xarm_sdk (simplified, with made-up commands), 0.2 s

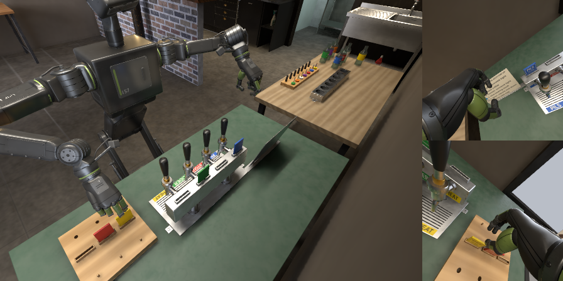R 460 -319 956, 1 1 -100, 100 1 1, 20, tips 15 29 124, 24 64 126, 6 64 126, -10 40 66, -22 39 60. L 486 286 1139, 0 -1 -100, -100 -3 0, 17, tips 17 -24 106, 17 -70 108, 6 -43 74, -10 -40 66, -21 -40 59. Base. Camera 903 -372 1590, -49 54 -69, 72 70 3
right.set_servo_cartesian([460.4, -318.8, 955.8, 179.5, -0.7, 90.8])
right.set_gripper_position(177)
right.move_thumb(15.0, 29.2, 124.5)
right.move_index(23.7, 64.2, 125.8)
right.move_middle(6.4, 64.3, 125.5)
right.move_ring(-9.9, 40.2, 66.2)
right.move_little(-21.7, 39.2, 59.8)
left.set_servo_cartesian([485.7, 285.8, 1139.5, 179.9, -0.5, -88.2])
left.set_gripper_position(154)
left.move_thumb(16.9, -24.3, 106.4)
left.move_index(17.2, -70.0, 107.8)
left.move_middle(6.4, -43.3, 74.1)
left.move_ring(-9.7, -40.4, 66.3)
left.move_little(-21.0, -39.6, 59.4)
base.move(0.0, 0.0, 0.0)

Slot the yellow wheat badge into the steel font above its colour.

right.set_servo_cartesian([455.8, -323.1, 949.2, 179.5, -0.6, 90.8])
right.move_thumb(15.0, 29.3, 124.8)
right.move_index(23.6, 64.1, 125.8)
right.move_middle(6.4, 64.1, 125.5)
right.move_ring(-9.9, 40.2, 66.6)
right.move_little(-20.9, 39.5, 59.2)
left.set_gripper_position(156)
left.move_thumb(16.6, -23.4, 106.4)
left.move_index(16.5, -69.6, 107.2)
left.move_middle(6.4, -43.1, 73.9)
left.move_ring(-9.7, -40.5, 66.4)
left.move_little(-20.8, -39.6, 59.3)
base.move(0.1, -0.1, 0.0)
